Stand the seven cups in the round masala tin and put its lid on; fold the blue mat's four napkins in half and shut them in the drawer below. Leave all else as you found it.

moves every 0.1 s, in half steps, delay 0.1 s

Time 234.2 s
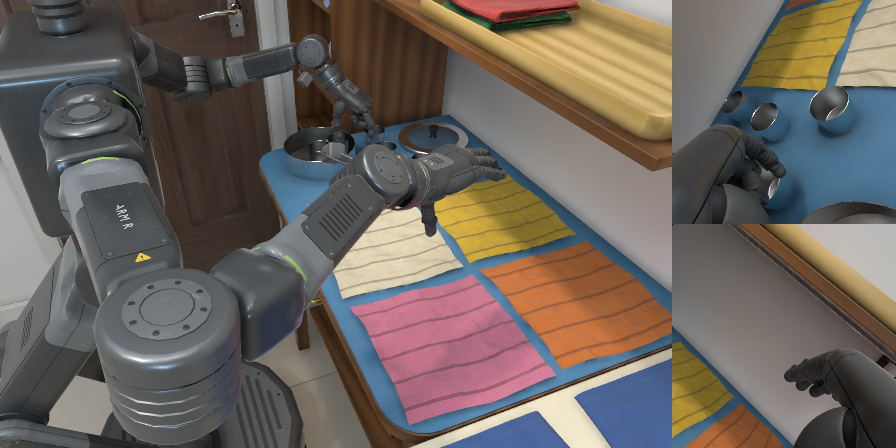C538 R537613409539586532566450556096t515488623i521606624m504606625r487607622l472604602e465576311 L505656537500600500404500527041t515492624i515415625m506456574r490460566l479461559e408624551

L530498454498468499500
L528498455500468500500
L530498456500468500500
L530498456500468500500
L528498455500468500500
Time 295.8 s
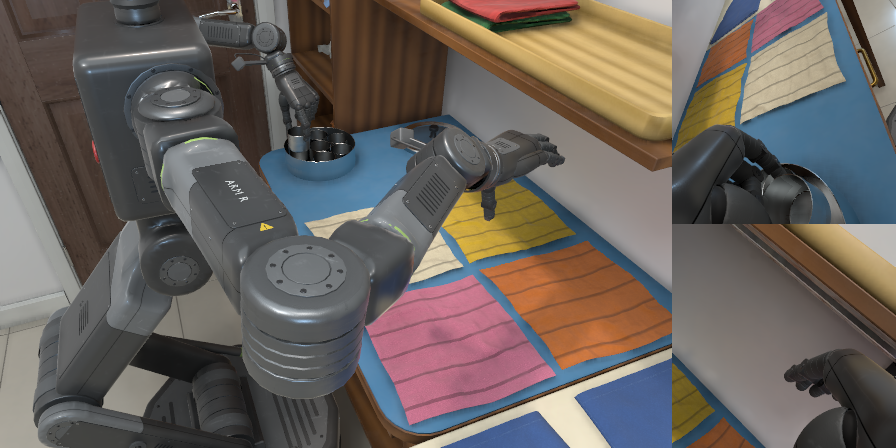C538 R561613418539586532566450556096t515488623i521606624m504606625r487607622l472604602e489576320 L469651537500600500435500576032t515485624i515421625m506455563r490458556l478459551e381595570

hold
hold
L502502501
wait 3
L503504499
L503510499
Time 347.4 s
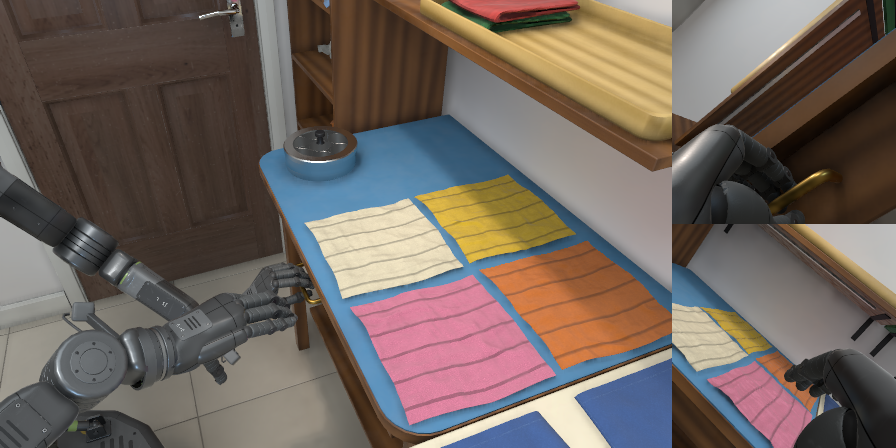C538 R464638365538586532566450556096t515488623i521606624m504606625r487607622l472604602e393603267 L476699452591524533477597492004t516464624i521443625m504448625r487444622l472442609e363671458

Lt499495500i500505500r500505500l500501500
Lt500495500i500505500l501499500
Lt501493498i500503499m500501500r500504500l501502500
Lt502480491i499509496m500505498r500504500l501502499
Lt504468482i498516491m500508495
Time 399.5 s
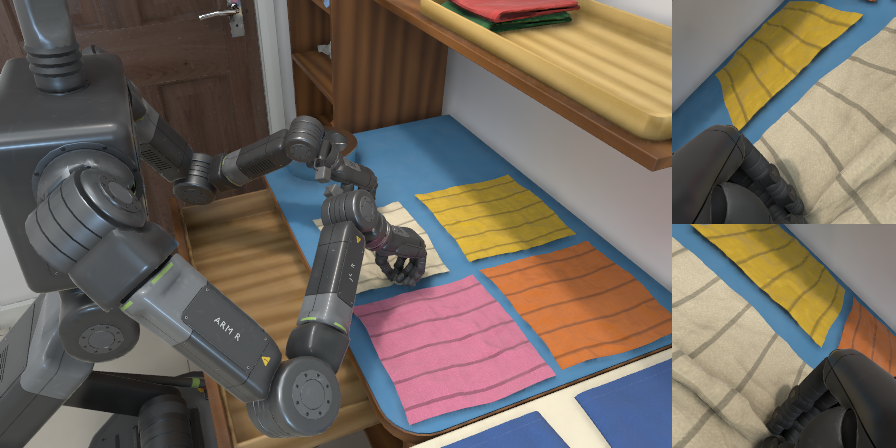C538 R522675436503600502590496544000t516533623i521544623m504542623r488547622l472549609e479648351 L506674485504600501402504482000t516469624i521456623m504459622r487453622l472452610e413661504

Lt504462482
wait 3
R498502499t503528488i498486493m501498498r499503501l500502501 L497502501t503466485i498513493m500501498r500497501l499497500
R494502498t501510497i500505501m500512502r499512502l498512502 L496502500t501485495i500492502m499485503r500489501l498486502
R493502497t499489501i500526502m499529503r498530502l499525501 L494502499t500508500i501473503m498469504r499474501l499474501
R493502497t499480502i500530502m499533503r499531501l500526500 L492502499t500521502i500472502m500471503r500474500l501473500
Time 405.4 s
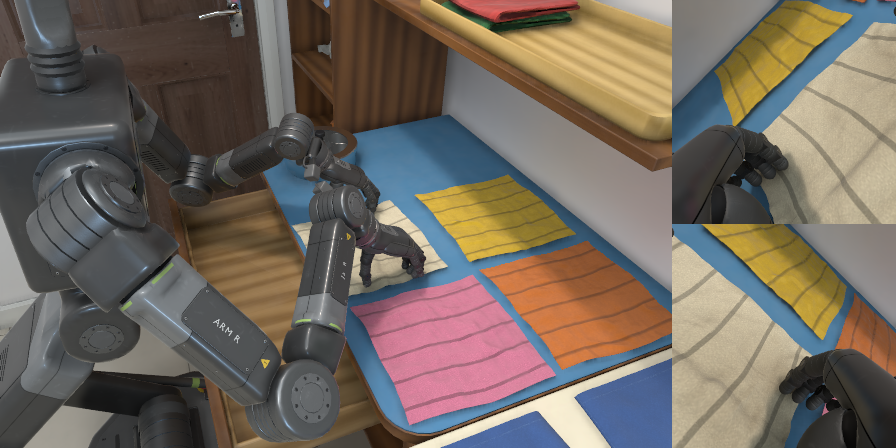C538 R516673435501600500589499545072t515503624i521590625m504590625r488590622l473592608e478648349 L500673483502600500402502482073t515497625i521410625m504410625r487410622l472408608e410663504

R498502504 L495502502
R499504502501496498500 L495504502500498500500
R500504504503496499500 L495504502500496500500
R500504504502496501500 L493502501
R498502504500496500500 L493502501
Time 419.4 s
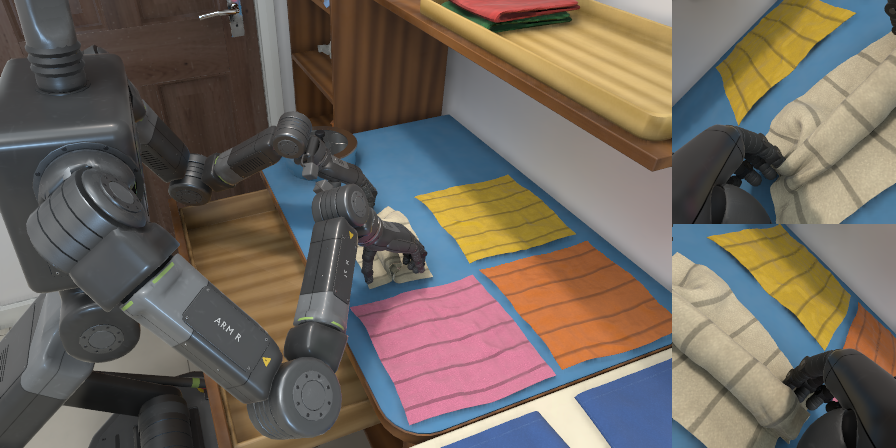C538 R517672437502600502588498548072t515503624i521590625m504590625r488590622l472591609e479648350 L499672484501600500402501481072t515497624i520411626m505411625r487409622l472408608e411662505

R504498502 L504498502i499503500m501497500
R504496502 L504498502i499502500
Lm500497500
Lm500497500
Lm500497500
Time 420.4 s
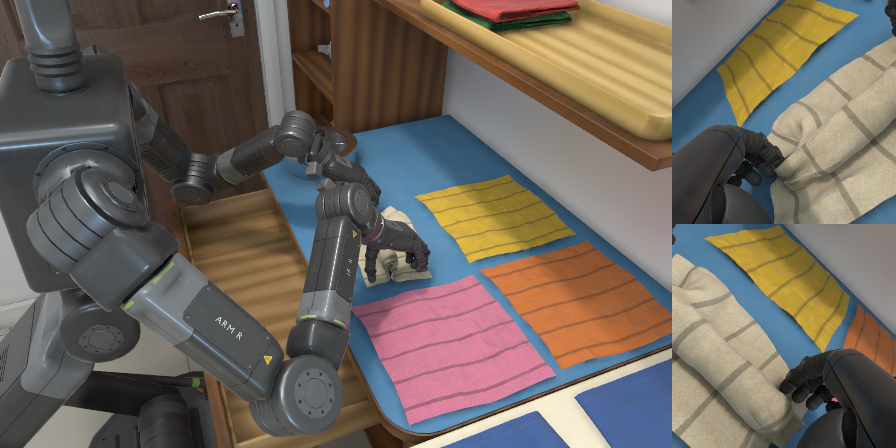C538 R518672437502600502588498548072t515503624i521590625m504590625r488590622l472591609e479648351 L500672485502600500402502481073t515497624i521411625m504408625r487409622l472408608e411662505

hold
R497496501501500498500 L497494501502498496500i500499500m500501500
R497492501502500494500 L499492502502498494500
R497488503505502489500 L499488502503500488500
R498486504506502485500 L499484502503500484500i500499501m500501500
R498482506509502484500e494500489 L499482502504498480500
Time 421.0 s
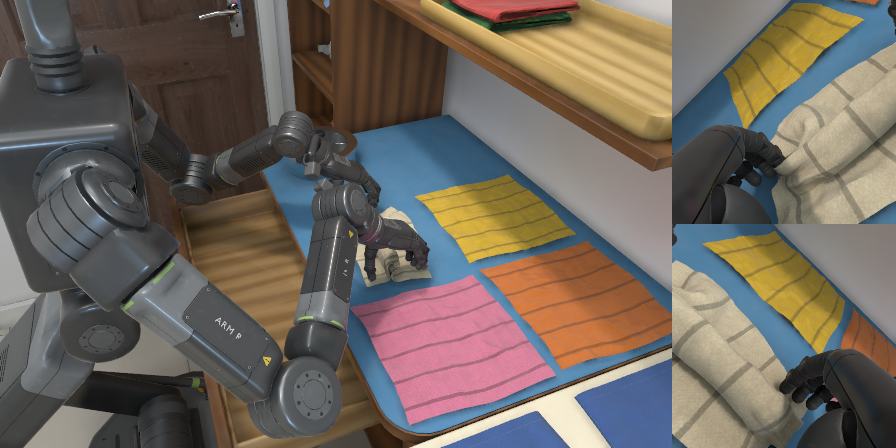C538 R518670438508600504588491547072t515503624i521590625m504590625r488590622l472591609e478648350 L501670485508600502402508480073t515497624i521410625m504408625r487409622l472408608e409663505

R498482506510502482500 L501482503505498478500m500501500
R499488506511502479500 L503486503505498478500m500501500
R501492509512502477500 L504490506506498476500m500502500
R501494509511502479500 L506494507507498475500
R501496509509502480500 L507498505506498476500i499500499
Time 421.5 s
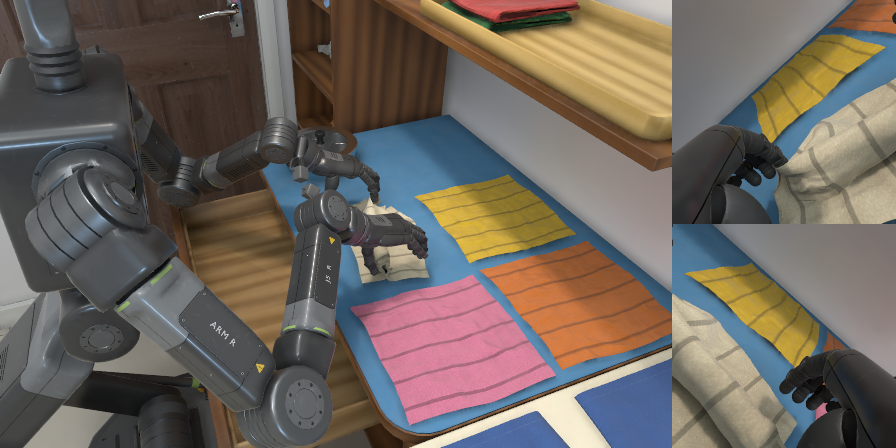C538 R519667440526596513585471544072t515503624i521590625m504590625r488590622l472591609e474651347 L503667487528596507407529479073t515497624i521410626m504410625r487409622l472408608e401665505

R501498507507500483500 L505498504503500482500
R500498504507500490500 L503498503503500488500i499499499
hold
R500498500501500498500 Li500499500m501500499
hold
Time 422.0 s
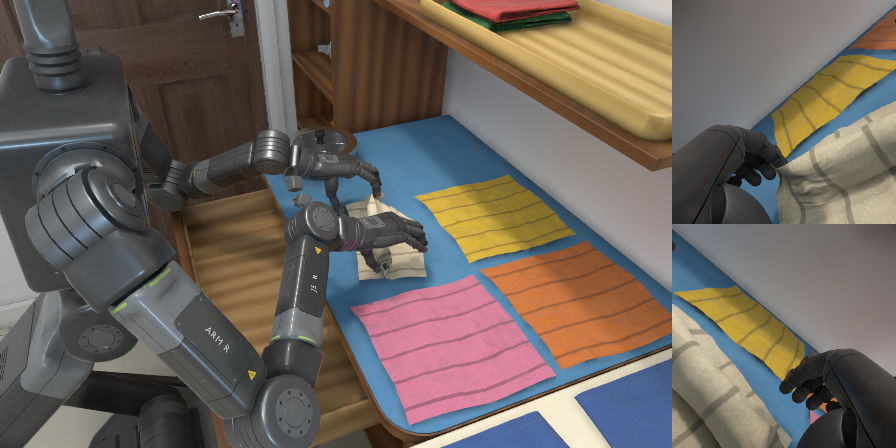C538 R520667442536592518582460541072t515503624i521590625m504590625r488590622l472591609e472652346 L504667487539591510411541480072t515497624i520409625m504410625r487409622l472408608e397665505

hold
Lm500499500
hold
Lm500500501
Lt500503501i499496501m500514497r500507499l501501500
Lt500509500i497491500m500531484r501529491l503519503
Lt500513499i495488499m502543461r502547467l506545491
Lt500511498i496490498m502531456r503541452l507552465
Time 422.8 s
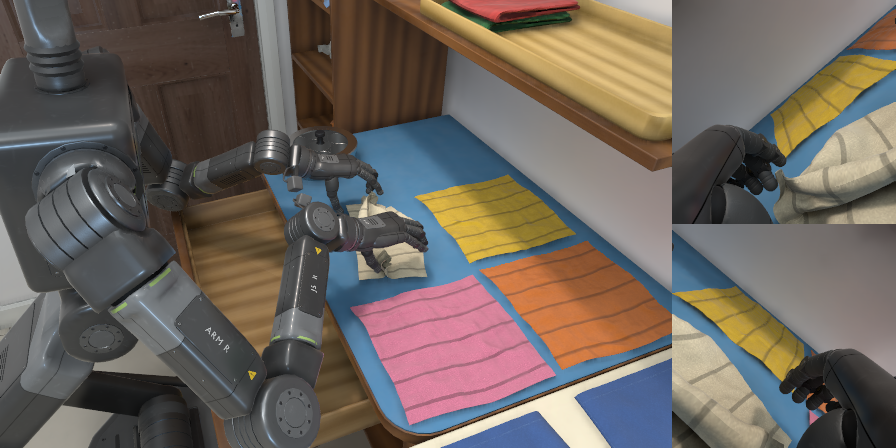C538 R520667442536592518582460541072t515503624i521590625m504590625r488590622l472591609e472652346 L504667487539591510411540480070t515506625i518400625m504442608r488440611l475429610e397665505

Lm502515468r501520457l504532451
Lt500503499i499498499r501504476l500509463
Lm500501495l500498485
hold
Lr500500499l501500498
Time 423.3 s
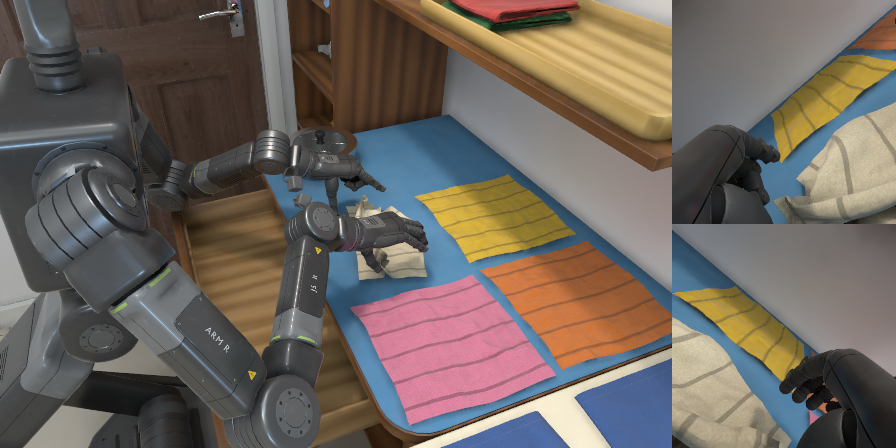C538 R520667442536592518582460541072t515503624i521590625m504590625r488590622l472591609e472652346 L504667487539591510411540480071t515512623i515397625m506457574r490460567l479462561e397665505

Lr500500499
hold
Rt500499500i499501500m500497499 Ll500499499
Rt500495501i498506501m500479493r500490499l501498501
Rt500490500i496511500m501462477r500466486l504473500
Rt500487499i495512498m502460462r502452462l507450483
Rt500490498i496508498m502475461r503463450l506453459
Rr502484464l501477454
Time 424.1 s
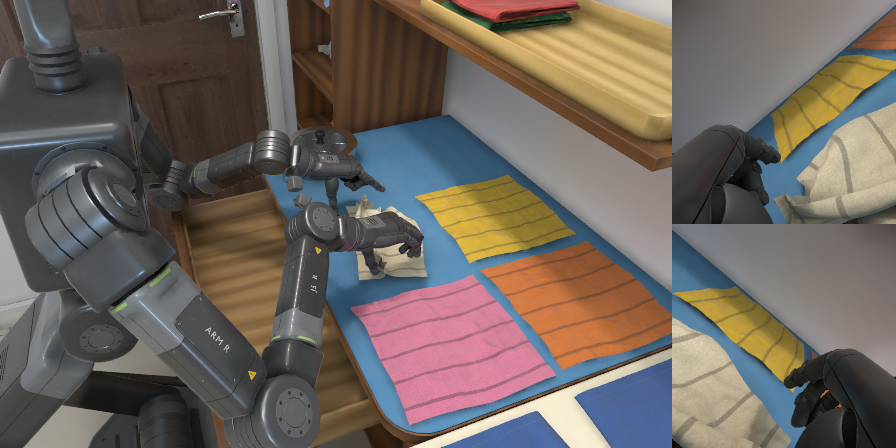C538 R520667442536592518582460541069t515491624i516603625m505548595r489547597l478550602e472652346 L504667487539591510411540480071t515512623i515397625m506457574r490460566l479461560e397665505

Rm501497490l500497471
Rm500499494l501501490
Rm500500496r500500495l501501495
hold
Rr500501497
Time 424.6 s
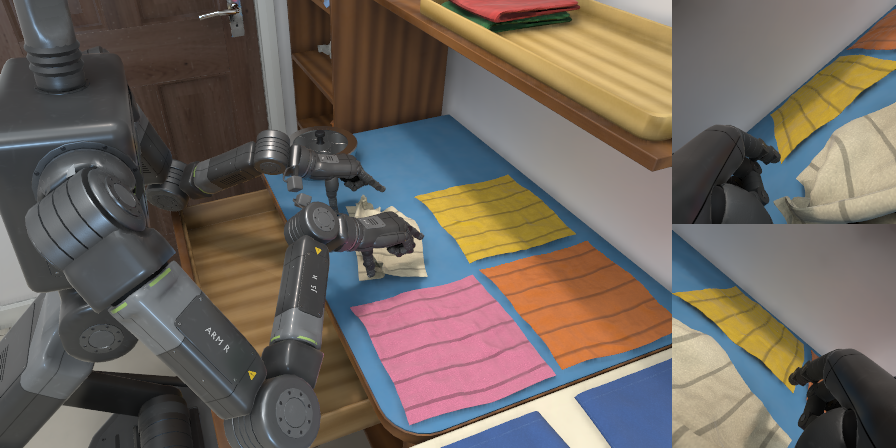C538 R520667442536592518582460541071t515488623i515605624m506543575r490540569l479539561e472652346 L504667487539591510411540480071t515512623i515397625m506457574r490460566l479461560e397665505

Rr500500499
Rr500500499
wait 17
R500496500t500504501i500499500 L500494500t500495501i500501500
R501490498t501512502i500494502 L502488501t500488501i500507501
R501482498499500502500t501515501i500489501 L506482501499502502500t500485501i500511501
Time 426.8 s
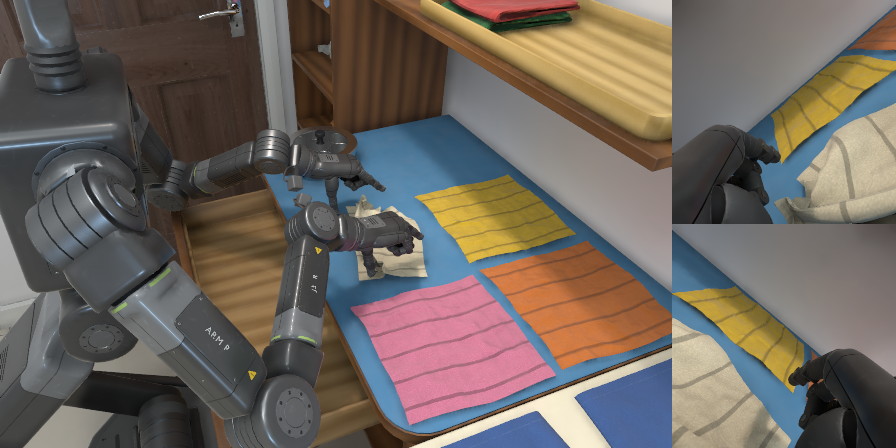C538 R520666442536592518582460541066t515492624i515603624m506544575r490540566l479539560e472652346 L504666488539591510411540480064t515507624i516401626m506457574r490460566l479461560e397665505

R503480497498498504500t500507500i500492501 L510478502498502504500t500493501i500509500
R513480501498498504500t500504500i500495500 L520480504498502504500i500502499
R523484503t500502500i500496500 L530486506498502504500t500487500i500505500m500500499r500500499l500500498
R533490505499500502500t500506501m500500499 L540492508t500498500i500499500m501500500r500499500l500500499
R541496505t500514500i500488501m500500497r500501498l500500498e521484507 L547496512t500494500i500507500m500500499r500500499
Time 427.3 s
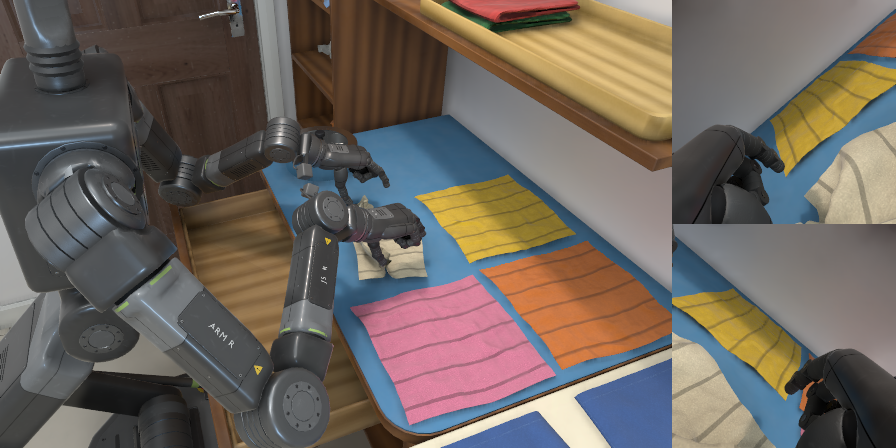C538 R525662442533593517582463543050t515503625i515592626m506544574r490540566l479539560e476650348 L511662489536593508409537481044t515492625i516411626m506457574r490460566l478461559e406663506

R545498506t499500500i499500500m500500499r500501500l500499500 L551498513t501484499i501521498m500500497r500500497l500499498
R543500505t500507500i500492500m500500499r500500499l500500499 L549498512t500503499i500499499m500500501r500500501l500500501
R543498507t500493499i500504499m500500502r500500501l500500501 L550498510i499492499r500500501
R541498507 L550498510t499512500m500500502l501500501
R531504504t500494500r500500501 L544500510l501500500e532484503
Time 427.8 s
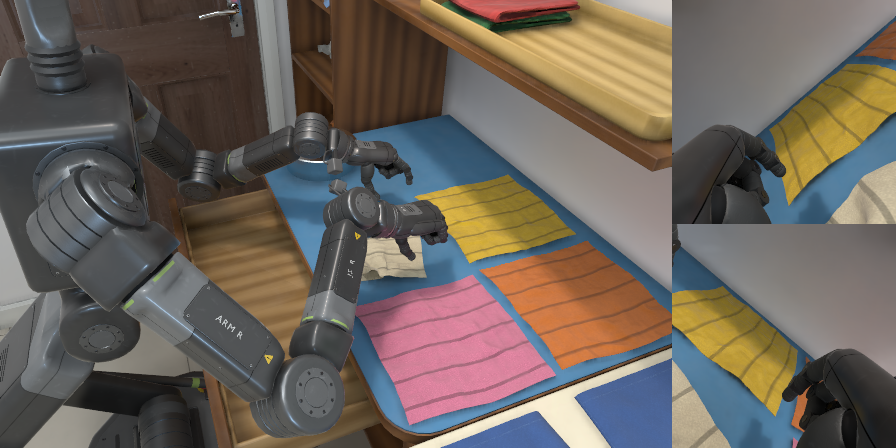C538 R537662444533593517583463543045t515506624i515588625m506544574r490540566l478539559e480646351 L526662492536593508409537481047t515495624i515411625m507457574r490460566l478461560e417659505

R521506502 L537502509i500499500
R511510500t500499500 L525506507
R503514499 L512512503
R498514499 L504516502
R497514501 L500516500
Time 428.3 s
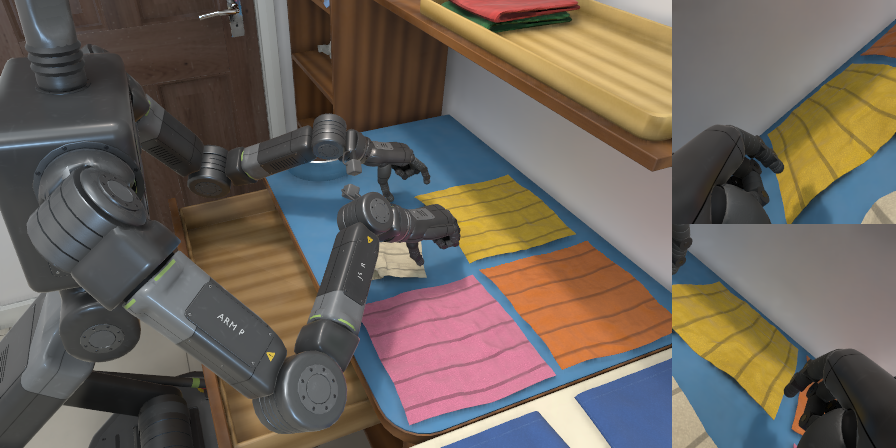C538 R541666444533593517582463543049t515503624i515590625m506544575r490540566l478539559e480647351 L532665494537593508409537481049t515497625i515410625m506457574r490460566l479461559e421658505

R498516499 L500516500
R498516499 L500518500
R498514499 L498518499
R500512500 L499514497
R500508500 L500508500
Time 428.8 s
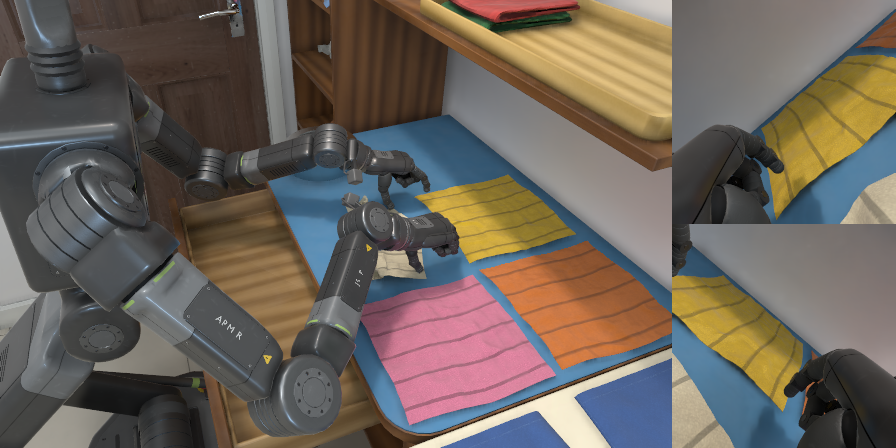C538 R541670444533593517582463543049t515503624i515590625m506544575r490540566l478539559e478648351 L532670493537593508409537481049t515497625i515410625m506457574r490460566l479461559e420659504

R497504501 L500506500
hold
hold
R500502500
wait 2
R502502501
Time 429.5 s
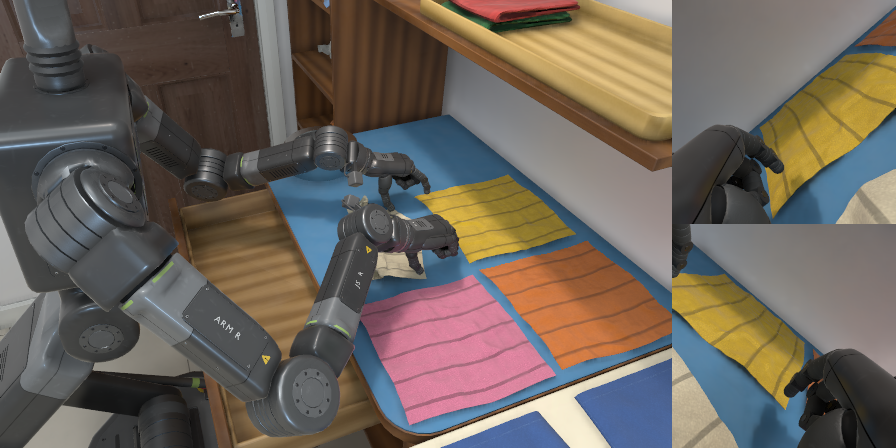C538 R541671444533593517582463543048t515504624i515590625m506544575r490540566l478539559e478648351 L532670493536593508409537481049t515497625i515410625m506457574r490460566l479461559e420659504

R504502502 L501502503
R507502503t501499501 L505502504t501500499
R514502504 L507502505
R515502504 L509502504t500498500
R517504505t501505500 L511502505
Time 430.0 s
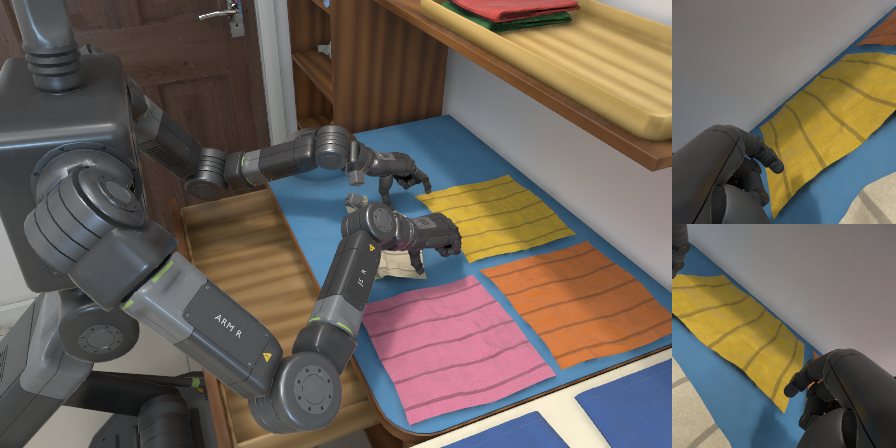C538 R543670445533593517583463543054t515498624i515590625m506544575r490540566l478539559e479648353 L533671494536593507409537481050t516498624i515410625m506457574r490460566l479461559e421658504

R517504505t501507500 L511502505
R517504505t501508500e509494504 L508502506t500496500
R517504505 L510502507t500495500
R517502505t500506501 L510502507
R517502505 L511502505t499496501
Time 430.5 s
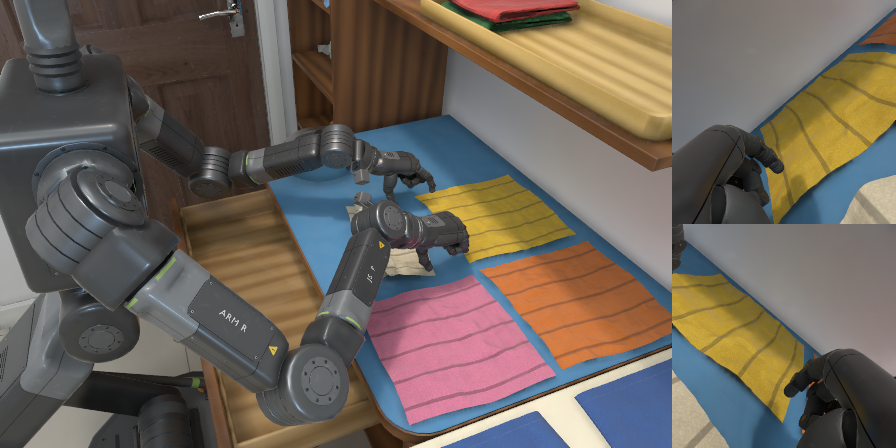C538 R547671446532593517583463543049t516503624i515590625m506544575r490540566l478539559e482646354 L536671495536593507409537481049t516497624i515410625m506457574r490460566l479461559e423657504

R519502506t499505501 L509500504
R517502505 L509500504
R517502505 L508500506
R518502503t499503500 L508502506
R518502503 L508502506
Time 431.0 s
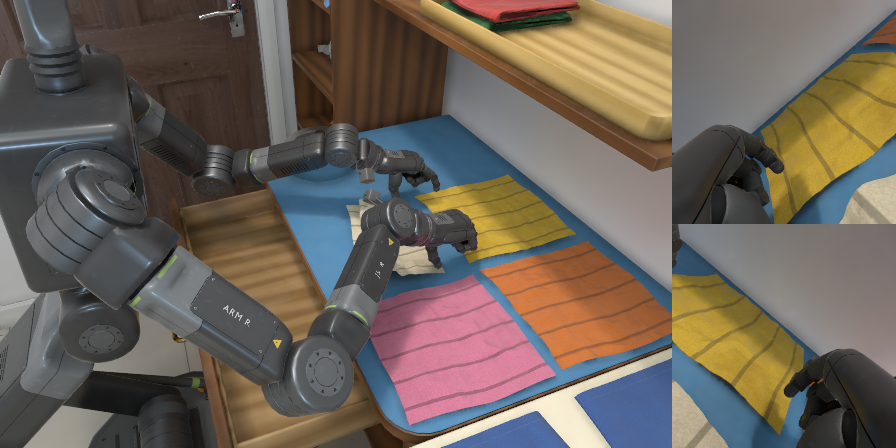C538 R551671448532593517583463543048t516504625i515590625m506544575r490540566l478539559e483645357 L538671496536593507409537481048t515496624i515410625m506457574r490460566l479461559e425656504

R517502505 L509502504
R517502505 L511502505t499497500
R517500505t499502500 L508502506
R517500505 L508502506
R515500504 L508500506t499498500e505492509
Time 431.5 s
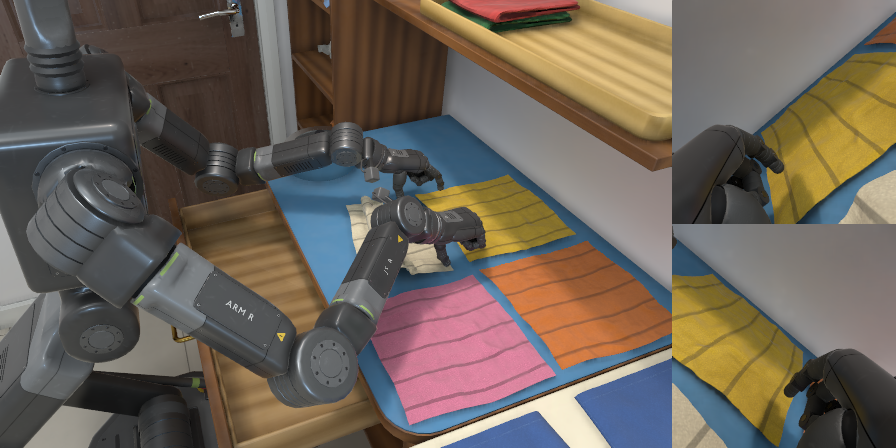C538 R555671449533593517583463543048t515504625i515590625m506544575r490540566l478539559e485644360 L541671497536593507409537481048t515496624i515410625m506457574r490460566l479461559e426655504

R514500504 L508500506e504490515
R510500502t500501499 Le502494510
R506500501 L502500501t500499500
hold
R500500500 L500500500
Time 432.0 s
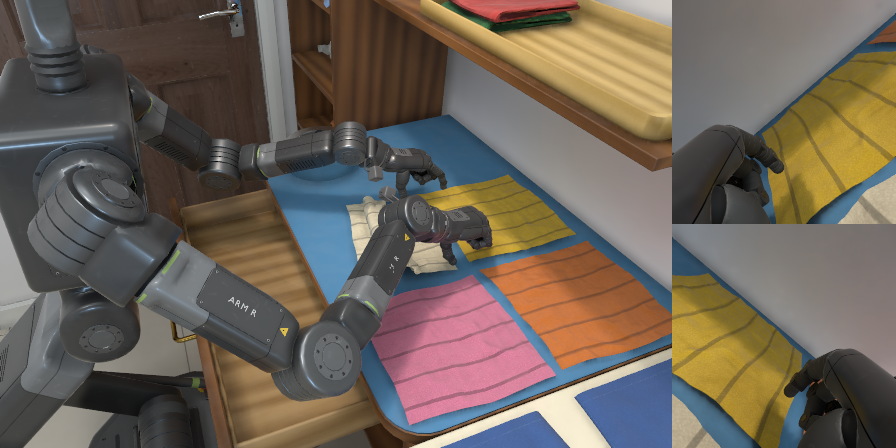C538 R558671450533593517582463543047t515505624i515590625m506544575r490540566l478539559e485643361 L542671498536593508409537481048t515496624i515410625m506457574r490460566l479461559e428654505

Rt500500501 Lt500499500
hold
Rt500500501
R500496500t500499500 L500498500t501499500
R500492500t501499500 L498494499
R498482499 L498486499
R496472498t500499500 L498476499t501500500
R494466498 L496470498t500501500
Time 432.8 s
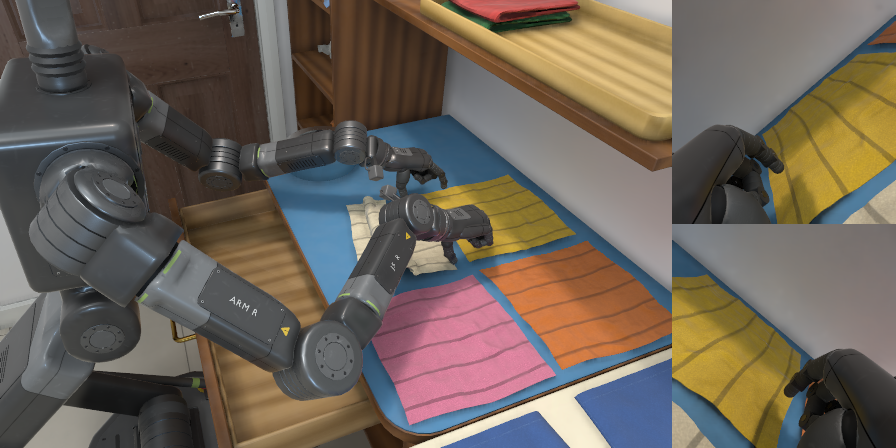C538 R558669450533593517583463542048t515504624i515590625m506544575r490540566l478539559e486643361 L542669498536593508409537481048t515496624i515410625m506457574r490460566l479461559e428653506

R492464499 L494468498
R484470497 L492470499
R471478496 L487474499
R457486495 L477480497
R445490492e489508480 L465486496
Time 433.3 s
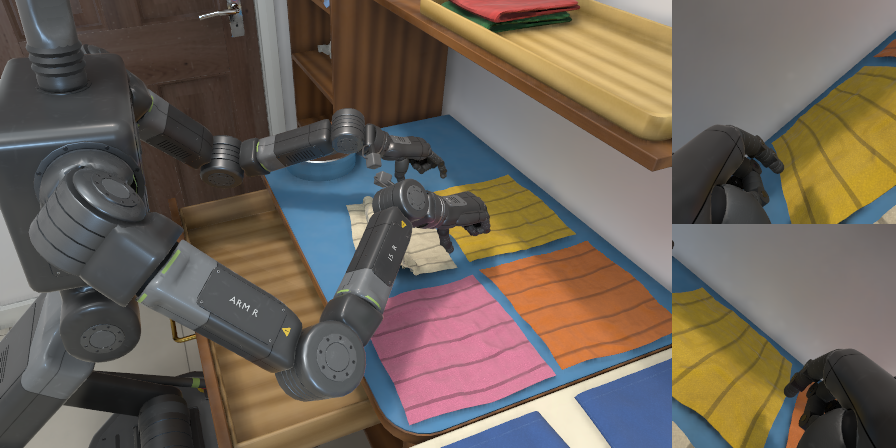C538 R553662449533593517582463543049t515503624i515590625m506544575r490540566l478539559e486643358 L541662498537593508409538481048t516496624i515410625m506457574r490460566l479461559e428653507

R437494490e486510477 L454492496
R434498491e483514480 L448496495
R431500492 L446498494
R434500491 L446498494
R434500491 L444500493
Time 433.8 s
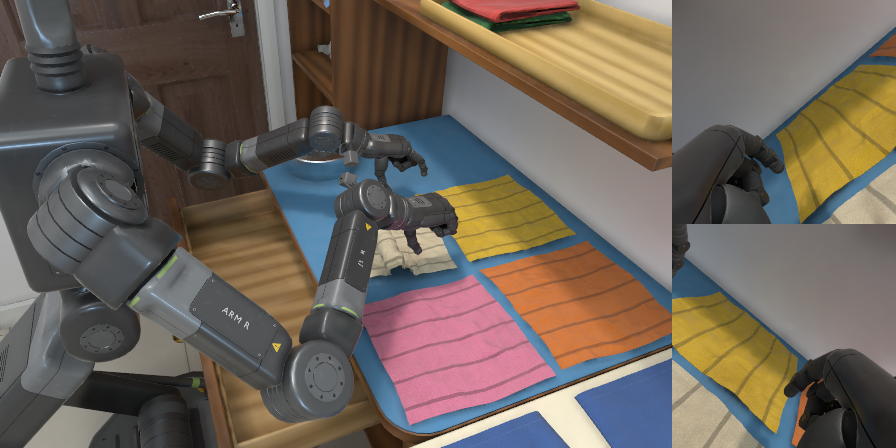C538 R536661447533593517582462542049t515503624i515590625m506544575r490540566l478539559e481647353 L528661496537593508409538481048t516496624i515410625m506457574r490460566l479461559e417657510

R434498491 L444500493
R432498491 L447500492
R437500490e485512489 L450500494
R447504492 L461504494
R459506495 L471508496e473502508
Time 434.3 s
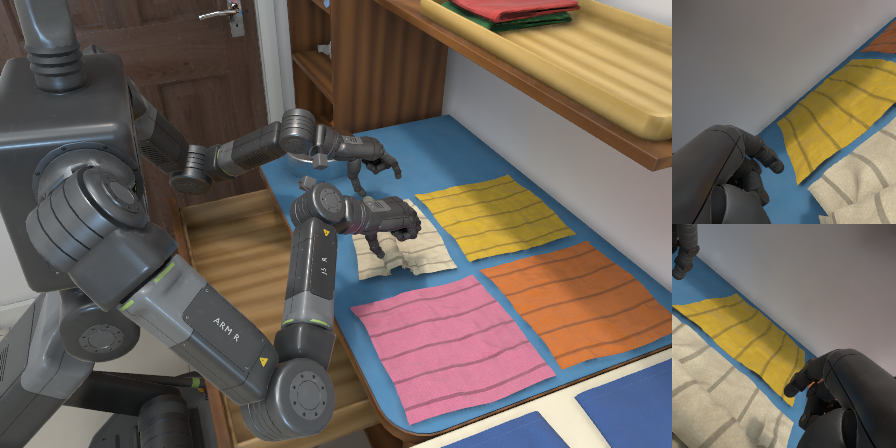C538 R519661445533593517582462542049t515503624i515590625m506544575r490540566l478539559e476651350 L514661495537593508409538481048t516496624i515410625m506457574r490460566l479461559e406660511

R470510498 L484510497e480500507
R485512500 L492510499e488502502
R492510499 L496510500
R496506498
L500500500
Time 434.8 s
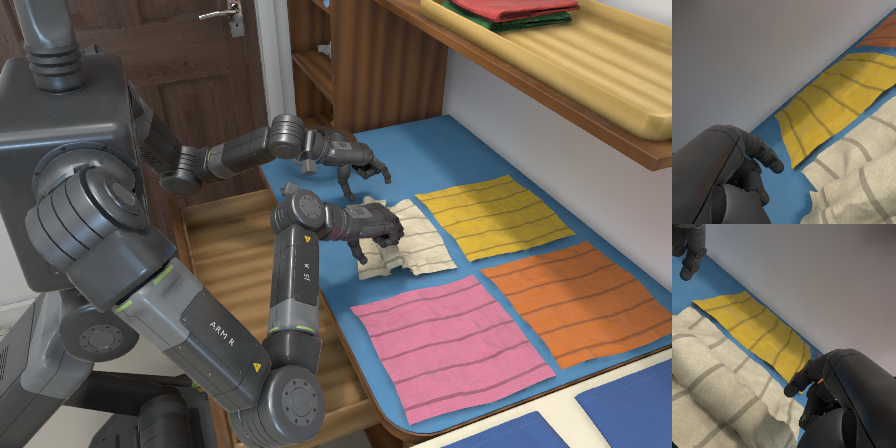C538 R513664444533593517582463543049t515503624i515590625m506544575r490540566l478539559e473652350 L510664494537593508409537481048t516496624i515410625m506457574r490460566l479461559e403661512

R500500500
hold
hold
R500500500 L498500499
R498504499 L498504499
R498508499 L498508499
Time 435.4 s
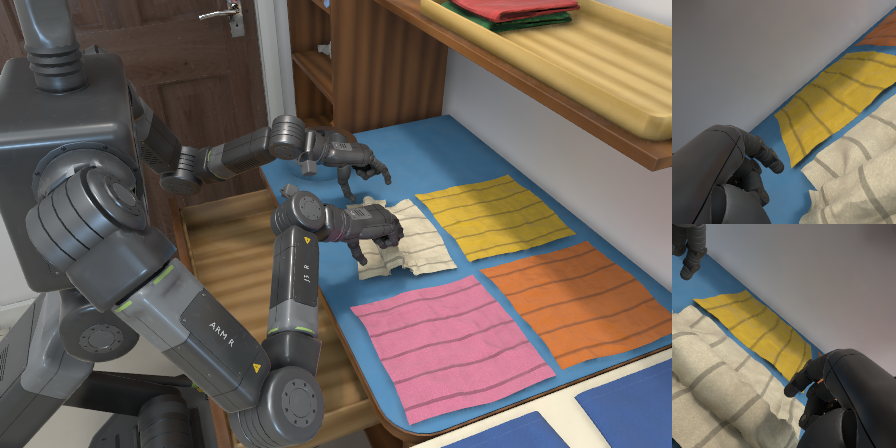C538 R514665444533593517582463543049t515503624i515590625m506544575r490540566l478539559e473653349 L510665494537593508409537481048t516496624i515410625m506457574r490460566l479461559e403661512

R498512499 L499512497
R498516499 L501516498
R500516500 L501516498
R500516500 L499516497
R498514499 L499514497
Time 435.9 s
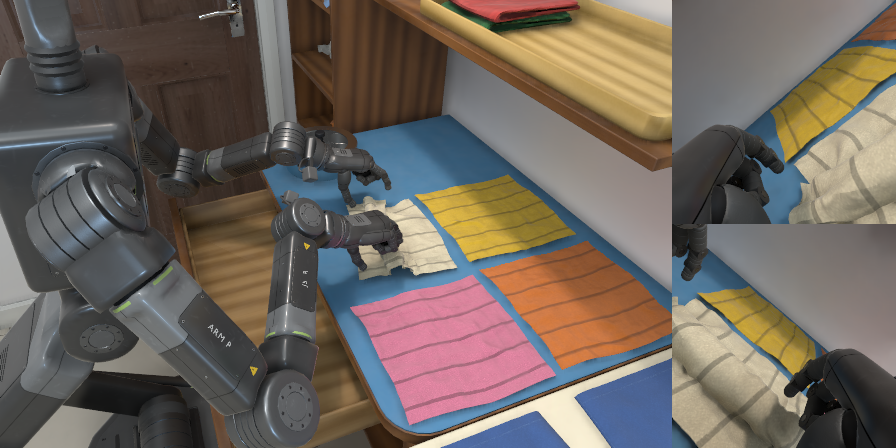C538 R514669444533593517582463543049t515503624i515590625m506544575r490540566l478539559e471654349 L511669494537593508409537481048t516496624i515410625m506457574r490460566l479461559e401662511

R498510499 L498510499
R500506500 L498506499
hold
hold
R499502497 L499500497t499501500
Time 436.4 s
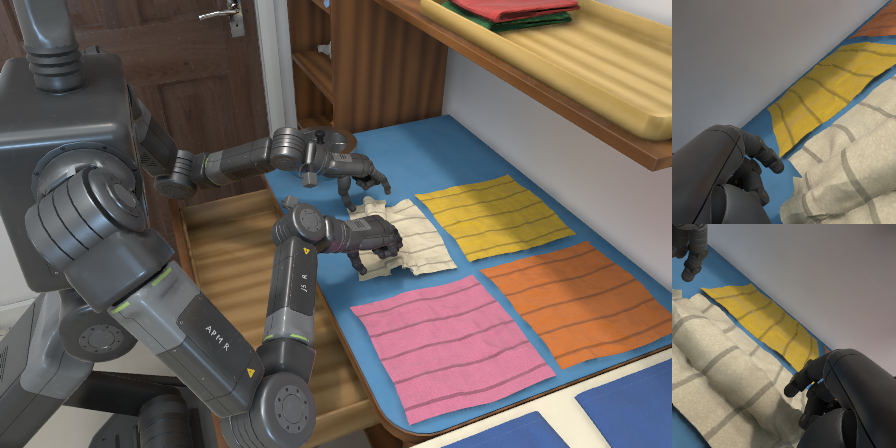C538 R513671444533593517582463543049t515503624i515590625m506544575r490540566l478539559e470654349 L510671494537593508409537481048t515496624i515410625m506457574r490460566l479461559e401662511

R498502495 L495500496
R494502493 L490500493
R493502491 L487500490t500503500
R489500489 L486500487
R490500487t499496499 L484500487t501505500
R490500487t499495499 L481500488
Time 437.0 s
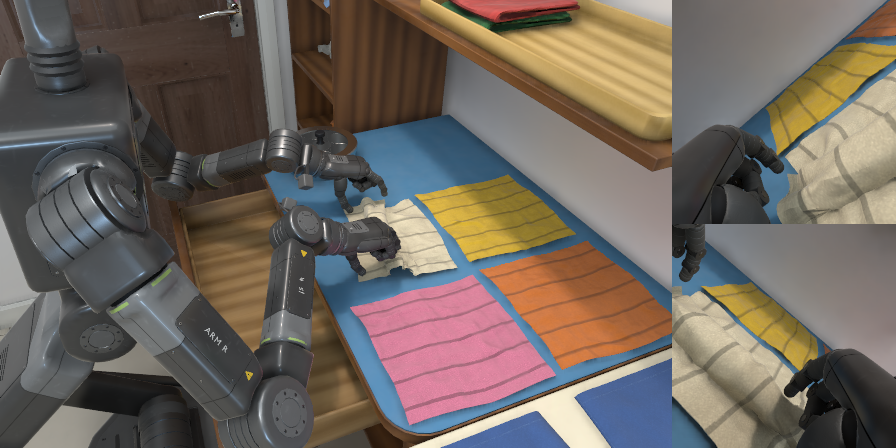C538 R512671443533593517582463543046t516506625i515590625m506544575r490540566l478539559e469654346 L508671492537593508409538481046t514494624i515410625m506457574r490460566l479461559e398663509

R489500489 L481500488t501505500
R489500489t498495500 L484500487t502506500
R489500489t498495500 L484500487
R491500490 L482500486
R491500490t498494500 L482502486t502506499
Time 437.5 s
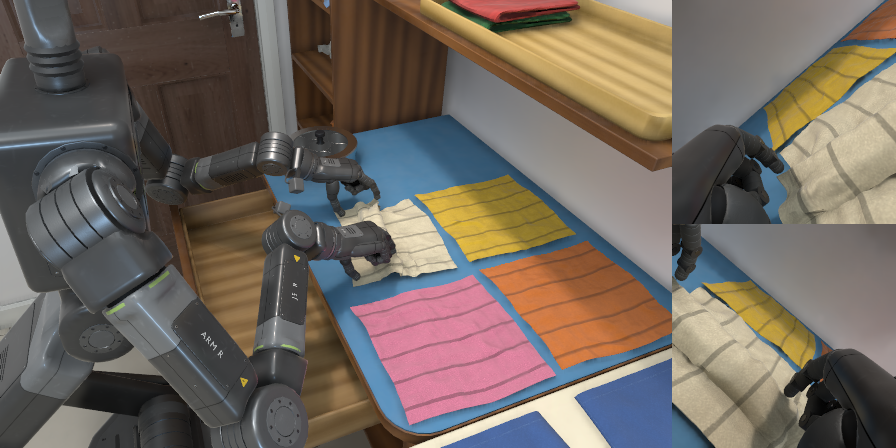C538 R509671440533593517582463542047t515505624i515590625m506544575r490540566l478539559e467654344 L503671489537593508409538481047t514495625i515410625m506457574r490460566l479461559e395664508

R489500489 L483502488
R490500487t499494499 L483502488t502506499
R490502487t499494499e499494487 L482500486
R489502489 L482500486
R491502490 L484502487t502506499
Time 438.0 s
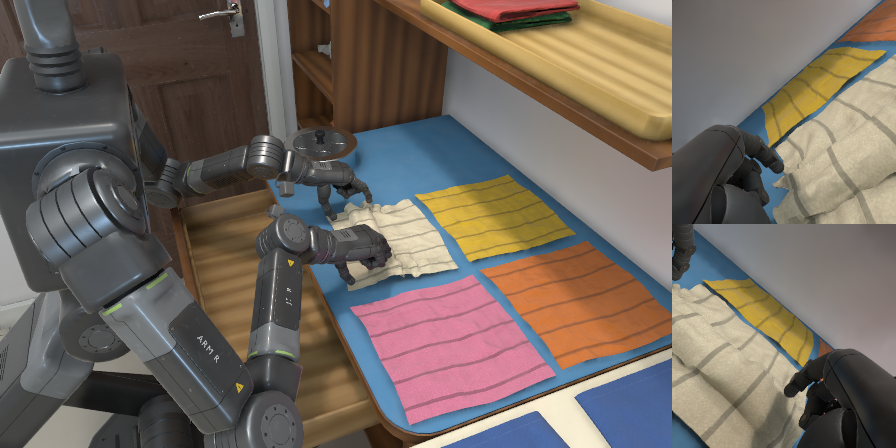C538 R507671437533593517582462542048t515504624i515590625m506544575r490540566l478539559e467654340 L499671485537593508409537481049t515497624i515410625m506457574r490460566l479461559e392665506

R489502489 L484502487
R489502489 L482502486
R489502489t499494499 L482500486t501505500
R489502489 L484500487
R489502489t499493499 L484502487
